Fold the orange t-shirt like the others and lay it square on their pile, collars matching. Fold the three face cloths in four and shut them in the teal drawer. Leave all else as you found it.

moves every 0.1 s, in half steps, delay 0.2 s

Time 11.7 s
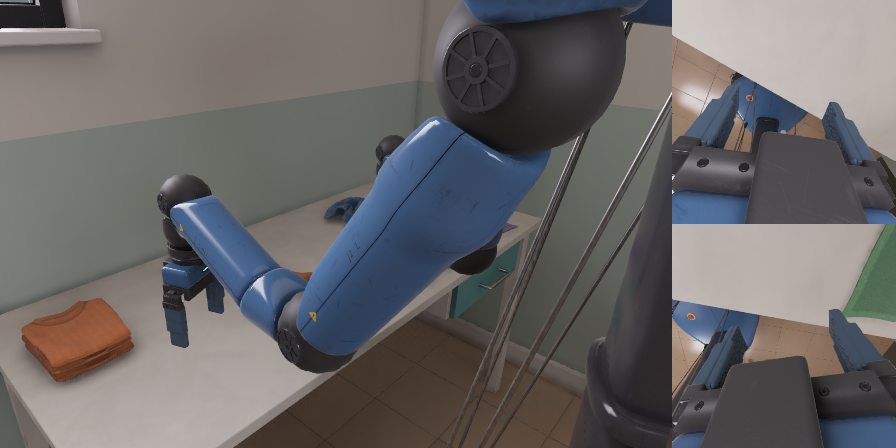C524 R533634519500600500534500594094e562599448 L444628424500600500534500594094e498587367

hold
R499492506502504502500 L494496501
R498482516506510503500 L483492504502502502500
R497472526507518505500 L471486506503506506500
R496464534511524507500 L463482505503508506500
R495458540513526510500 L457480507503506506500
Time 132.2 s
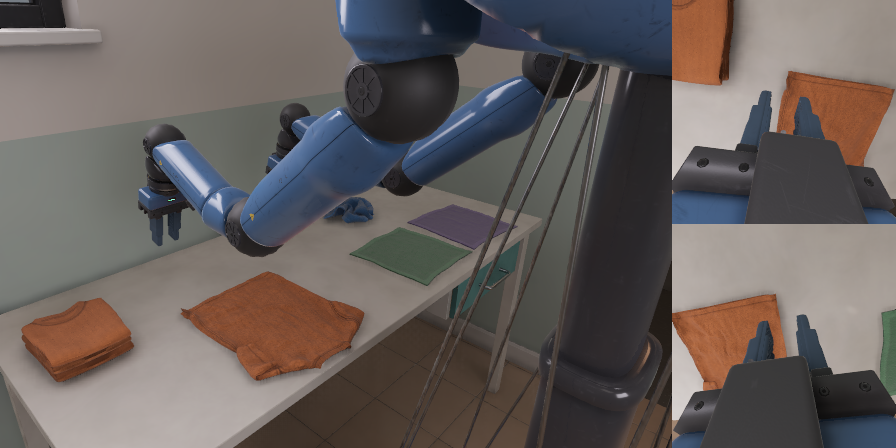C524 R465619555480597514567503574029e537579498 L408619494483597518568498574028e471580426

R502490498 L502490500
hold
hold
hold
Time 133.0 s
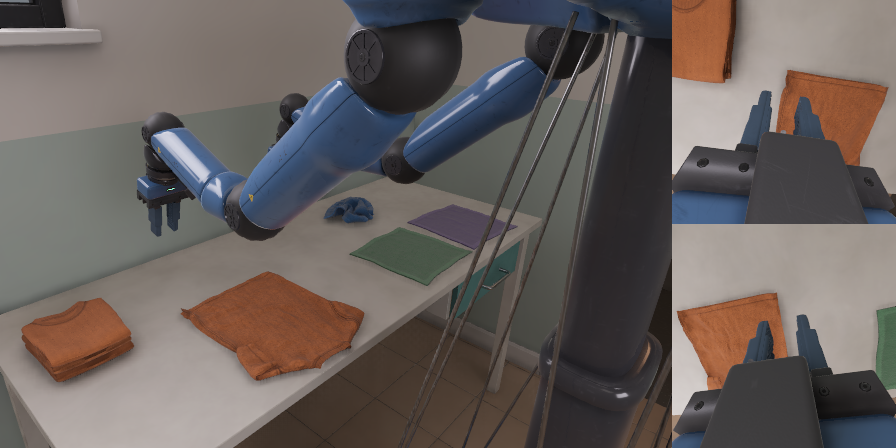C524 R465614555480597514567503574029e538574498 L408615494483597518568498574028e472574426

R553530450499472494500 L557530451494528497500
R555534444499468494500 L561534449494530497500
R556536442499468492500 L561536451492532497500
R553538444499470492500 L562536455492532497500
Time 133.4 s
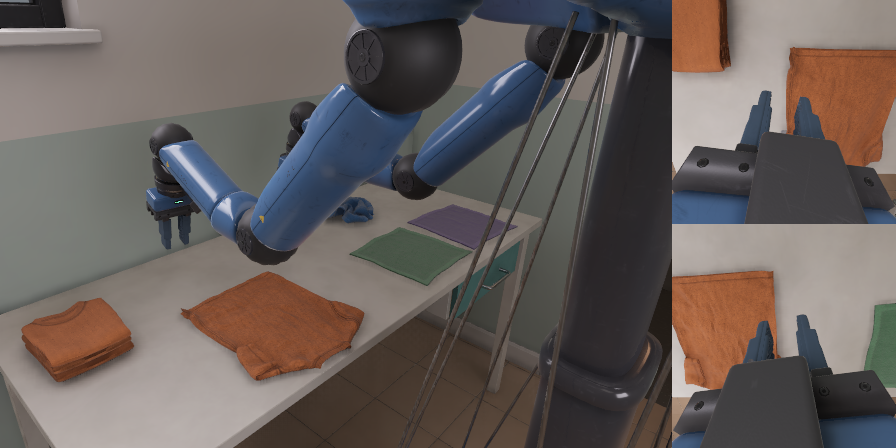C524 R474620547482598510554501584029e545582492 L418620485488598516579500561028e478582419

R549538444497470492500 L564538458493530495500
R548538441497470492500 L565538460493530495500
R548540441499468494500 L567540464494532497500
R546542441499468494500 L568540468494530497500
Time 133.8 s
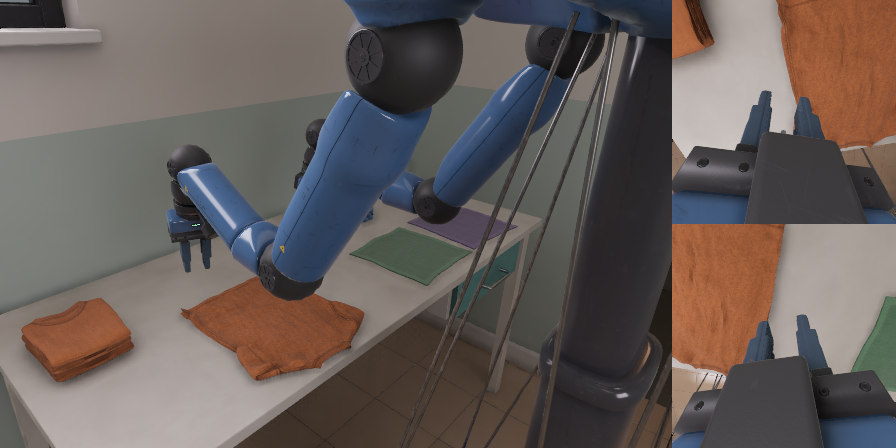C524 R485628534486599505532500595029e555591483 L431628475494599514592501540028e487591410

R542540439499470494500 L570540470492530499500
R540542438501470494500 L570542472494530499500
R538544438501468494500 L568544474494530499500
R536544436501468494500 L567544476494530499500
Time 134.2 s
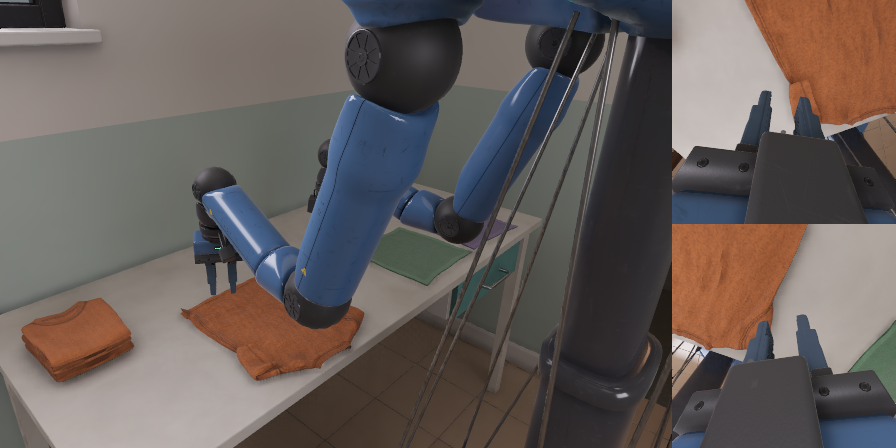C524 R495637520490599502508499600029e564597474 L447637467498600509599501517028e497597401

R534544434501470494500 L569544476494528499500
R533546432501470494500 L572546475494528499500
R531548431501468494500 L571548477496530500500
R531550431501468494500 L571548479496530500500
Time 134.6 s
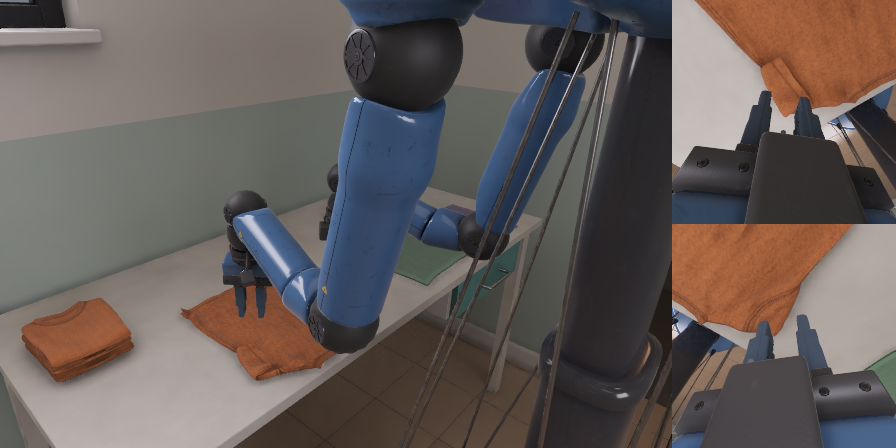C524 R503647506494600501484498599029e575601465 L462647461500600505600501494028e506601393

R527548433501470494500 L569546480494528501500
R519538446499476496500 L554538487496522500500
R513524463498484498500 L537526493498516500500
R506512481 L519512496
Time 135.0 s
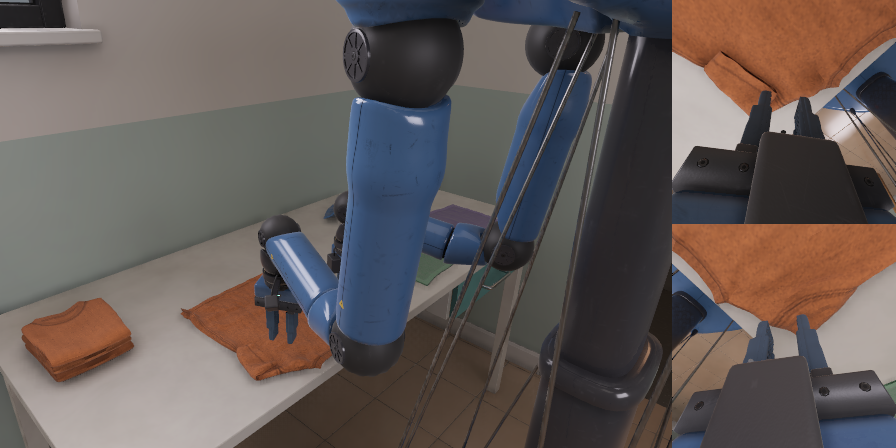C524 R510659490499600501461499592029e584603459 L478658456500600501596501472028e513603384

R501504494500498500500 L504504499
L498500500500500498500
hold
hold
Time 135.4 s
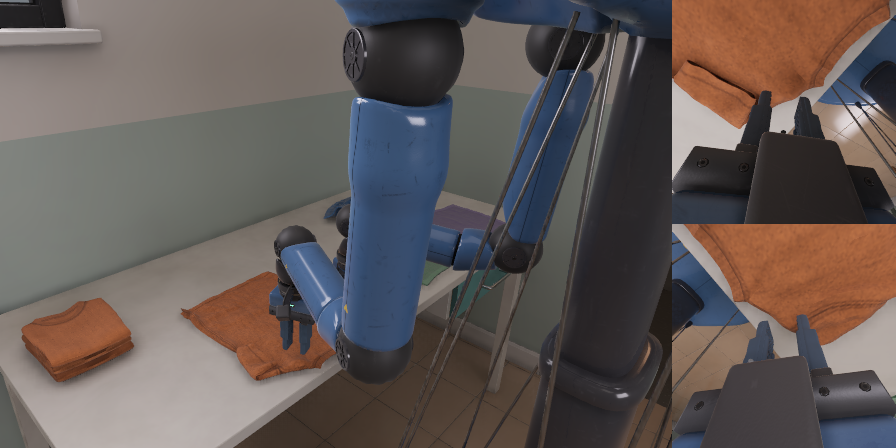C524 R511662485500600501454500589029e586603457 L483662455499600500594501465028e515603381

hold
hold
hold
L500498500
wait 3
R500502498500494500500 L500502500500508500500
R500504498500484500500 L500506498500518500500
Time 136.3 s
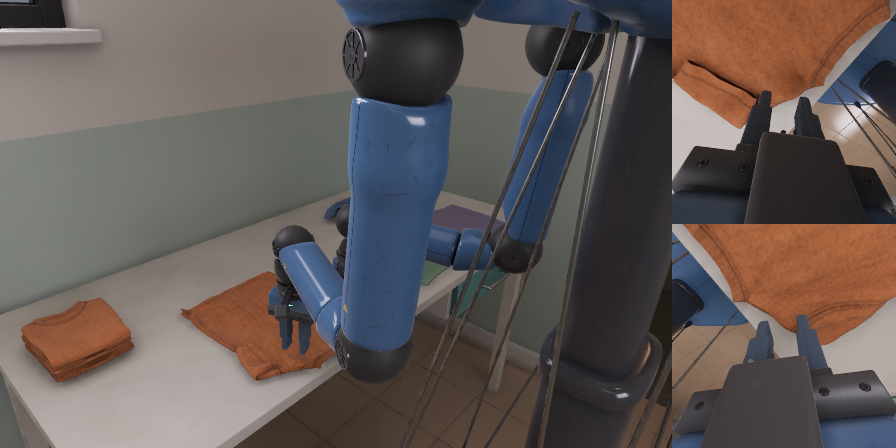C524 R511662485500600500454500589029e586603457 L483662455500600500594500465028e515603382

R500508496500476500500 L500510496500526500500
R501510494500472500500 L500512496500530500500
R501510494500472500500 L502512496500534500500
R500510496500470500500 L502512496500534500500
